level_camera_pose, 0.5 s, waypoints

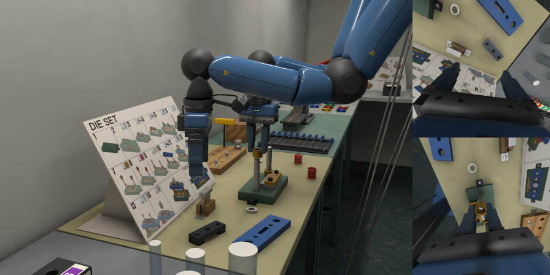R 140 301 1072, 0 100 0, -92 0 40, 26. L -17 288 895, 0 100 0, -12 0 -99, 94. Base. Camera 450, 0 25 97, 100 0 0
R535575518500600500408500540026 L496572474500600500488500401094 B500500500

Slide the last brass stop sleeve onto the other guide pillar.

R535586518500600500408500540000
